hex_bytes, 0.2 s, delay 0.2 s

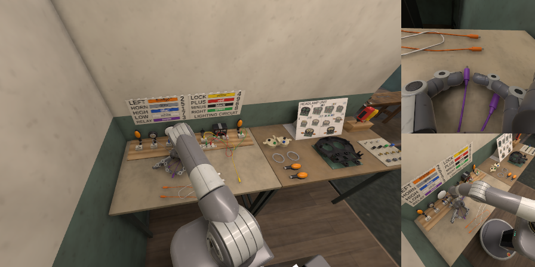R -179 871 494, -23 49 -84, -97 -16 18, 16, tips 0 -21 158, 30 124 157, 0 18 160, -30 125 157. Base. Camera 889, 0 71 71, 100 0 0

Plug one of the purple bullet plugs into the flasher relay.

7E97FC80B800800800F568008387FF8008008008007BF7F4800800800800800800
